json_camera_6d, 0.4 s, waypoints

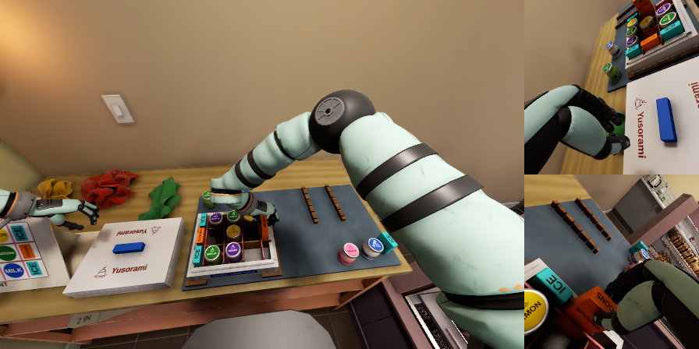R 8 152 564, 0 74 68, 99 -8 9, 16, tips 13 24 104, 18 53 105, 4 53 105. L -494 138 490, -1 73 69, -75 45 -48, 15, tips 13 -25 104, 18 -53 106, 3 -54 105. Base. Camera 645, 1 -72 -69
{"right": {"position": [0.008, 0.152, 0.564], "rotation": [-0.116, -0.672, 0.731, 0.993, -0.079, 0.085], "gripper": 0.016, "thumb": [0.013, 0.024, 0.104], "index": [0.018, 0.053, 0.105], "middle": [0.004, 0.053, 0.105]}, "left": {"position": [-0.494, 0.138, 0.490], "rotation": [0.662, 0.519, -0.540, -0.749, 0.452, -0.484], "gripper": 0.015, "thumb": [0.013, -0.025, 0.104], "index": [0.018, -0.053, 0.106], "middle": [0.003, -0.054, 0.105]}, "base": [0.000, 0.000, 0.000]}

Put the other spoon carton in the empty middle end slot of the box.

{"right": {"position": [0.007, 0.175, 0.587], "rotation": [-0.117, -0.673, 0.730, 0.993, -0.079, 0.086], "gripper": 0.001, "thumb": [0.014, 0.033, 0.102], "index": [0.018, 0.047, 0.103], "middle": [0.004, 0.050, 0.104]}, "left": {"position": [-0.495, 0.138, 0.490], "rotation": [0.662, 0.519, -0.540, -0.749, 0.452, -0.484], "gripper": 0.015, "thumb": [0.013, -0.025, 0.104], "index": [0.018, -0.054, 0.106], "middle": [0.002, -0.054, 0.105]}, "base": [0.000, 0.000, 0.000]}
